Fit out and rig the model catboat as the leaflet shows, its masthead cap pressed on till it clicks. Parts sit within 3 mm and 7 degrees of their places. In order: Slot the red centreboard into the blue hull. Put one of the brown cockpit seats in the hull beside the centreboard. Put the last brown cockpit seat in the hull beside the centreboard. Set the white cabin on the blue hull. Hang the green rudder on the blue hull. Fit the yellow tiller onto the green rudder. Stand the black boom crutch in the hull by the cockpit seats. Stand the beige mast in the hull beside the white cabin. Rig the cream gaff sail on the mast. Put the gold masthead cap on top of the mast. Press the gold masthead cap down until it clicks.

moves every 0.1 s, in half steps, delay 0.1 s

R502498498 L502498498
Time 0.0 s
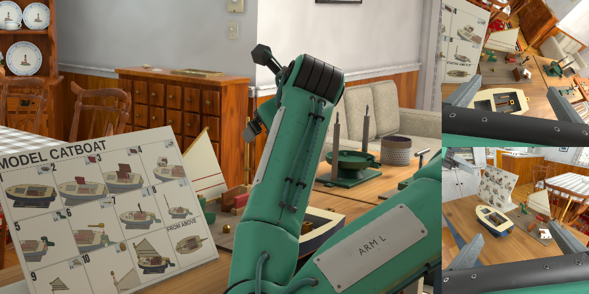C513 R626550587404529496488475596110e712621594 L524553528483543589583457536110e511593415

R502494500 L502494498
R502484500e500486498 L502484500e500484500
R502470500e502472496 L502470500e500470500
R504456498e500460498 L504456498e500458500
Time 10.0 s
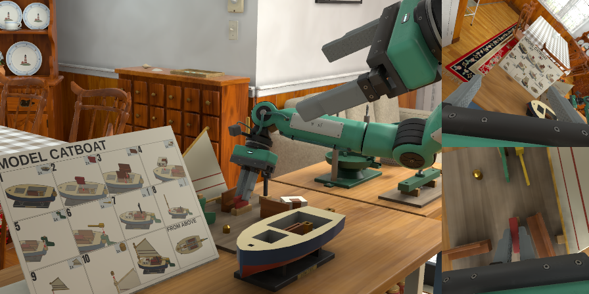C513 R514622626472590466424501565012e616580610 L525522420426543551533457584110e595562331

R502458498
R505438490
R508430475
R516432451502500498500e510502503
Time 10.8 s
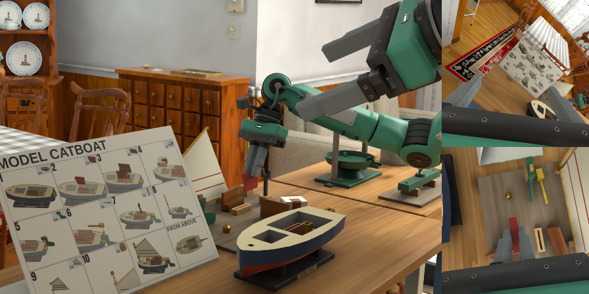C513 R520602609473591469424500565012e621580612 L525522420426543551533457584110e595561331

R534478397e509522485
R534480395502500498500e507518487
R534482397502500498500e506500502
R534482397504500496500e500496502
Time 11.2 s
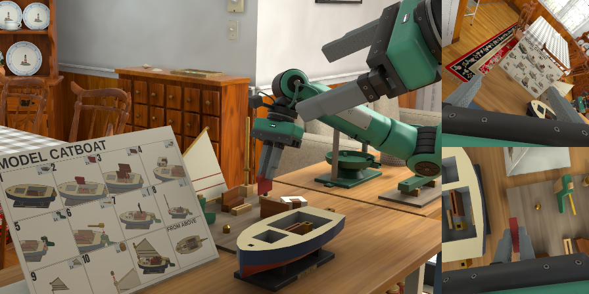C513 R527597585475593471424500565012e625584611 L524522420426543551533457584110e595561331

R535484399e494494502
R534488397502498498500e490494503
R535490399502498498500
R529496412502500498500e481506487
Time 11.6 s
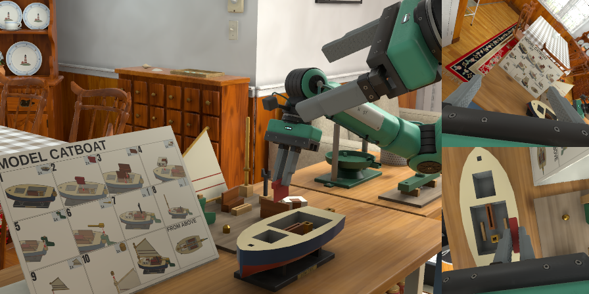C513 R533595566477594474424500565012e624583611 L525522420426543551533457584110e595561331

R525502426e484496497
R518514450e492494501
R512522473500498500500
R505516490
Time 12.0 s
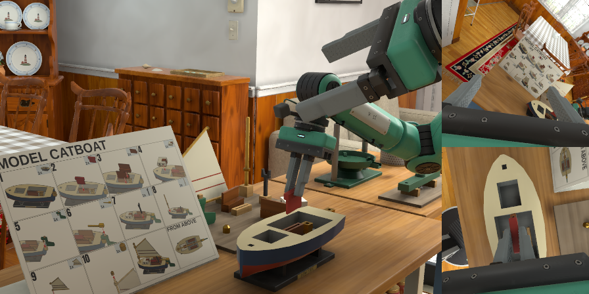C513 R537596553478594475424500565012e621583610 L524522420426543551533457584110e595561331

hold
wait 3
R502500502
hold
R504500504
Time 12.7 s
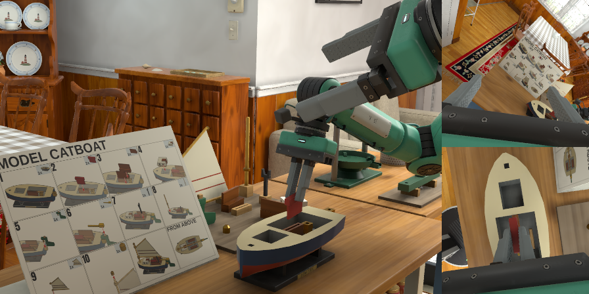C513 R537598552478594474424500564012e622584610 L525522420426543551533457584110e595561331

hold
hold
R502498500
R500502500
R500516500500500498500
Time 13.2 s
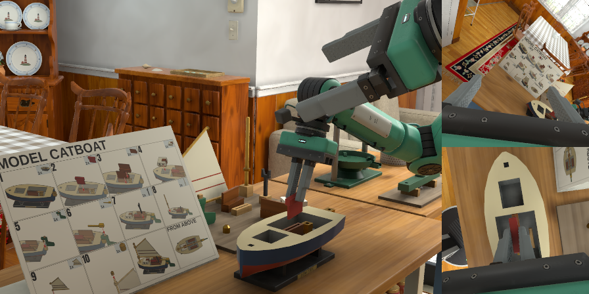C513 R538598552478594474424500565012e622584610 L525522420426543551533457584110e595561331

R500528500
R500526500
R500516498
R499508492498500502500
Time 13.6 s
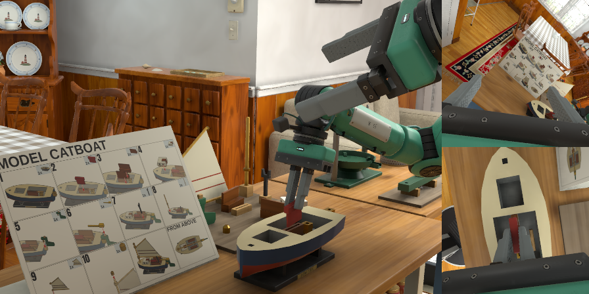C513 R537603552479594474424501564012e624585609 L524522420426543551533457584110e595561331

R499506488496500504500
R500506496489500509500
R504506504483500513500
R504504506487500511500
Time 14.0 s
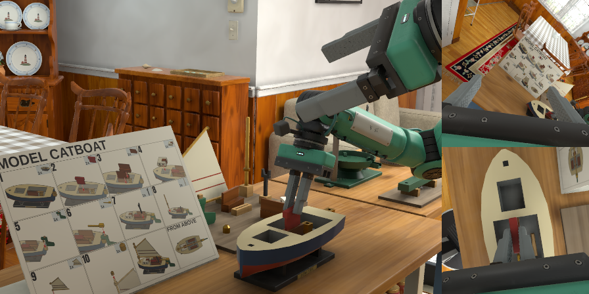C513 R537605551475592469424501565012e628587610 L524522420426543551533457584110e595561331

hold
hold
hold
R502514502
